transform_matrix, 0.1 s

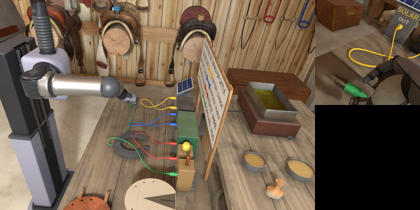R 383 223 23, -9 45 -89, 98 20 0, 16, tips 13 19 105, 13 60 105, 5 36 62, -9 34 56. Base. Camera 564 -913 759, -1 84 -54, 100 6 7
matrix: -0.180 0.979 -0.093 0.383 0.872 0.203 0.446 0.223 0.456 -0.001 -0.890 0.023; gripper: 0.016; thumb: 0.013 0.019 0.105; index: 0.013 0.060 0.105; middle: 0.005 0.036 0.062; ring: -0.009 0.034 0.056
base: 0.000 0.000 0.000

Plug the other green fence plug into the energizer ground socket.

matrix: -0.180 0.979 -0.093 0.383 0.871 0.203 0.447 0.227 0.456 0.000 -0.890 0.012; thumb: 0.013 0.020 0.104; index: 0.012 0.060 0.106; middle: 0.005 0.037 0.061
